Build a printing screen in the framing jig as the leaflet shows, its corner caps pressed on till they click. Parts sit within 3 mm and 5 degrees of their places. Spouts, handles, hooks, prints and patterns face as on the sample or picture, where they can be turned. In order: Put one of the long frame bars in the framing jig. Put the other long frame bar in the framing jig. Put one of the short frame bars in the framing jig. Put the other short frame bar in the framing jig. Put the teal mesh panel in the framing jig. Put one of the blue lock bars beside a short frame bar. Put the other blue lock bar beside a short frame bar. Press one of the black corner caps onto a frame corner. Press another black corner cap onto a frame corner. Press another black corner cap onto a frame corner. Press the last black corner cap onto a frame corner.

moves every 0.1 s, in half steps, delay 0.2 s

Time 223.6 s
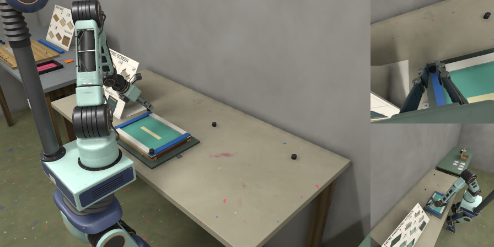C532 R450702619548576544567500426019e418573544

R500510500
R500510500
R500508500
R500510500
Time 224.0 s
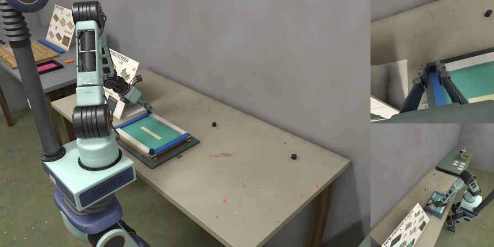C532 R450704619548576544567500426019e418574546

R498512499
R498516499
R501520498
R501524498e492512512
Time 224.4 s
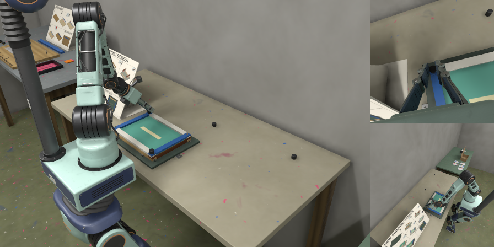C532 R450705619548576544567500426019e418575546

R501526498e492514512
R501502503500500500500e503500499
R499500502497500501500
hold
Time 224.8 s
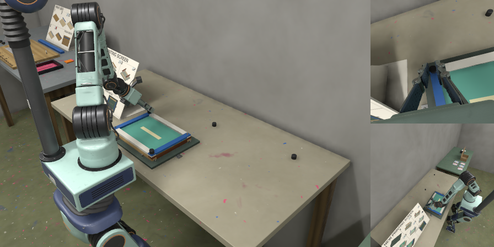C532 R450705619549575545567500426019e417575546

hold
hold
hold
R498502499501500503510
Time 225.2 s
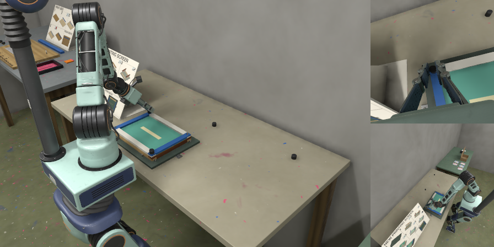C532 R451705619549576544567499426019e417575546

hold
R498500499499498502500
hold
R501498498
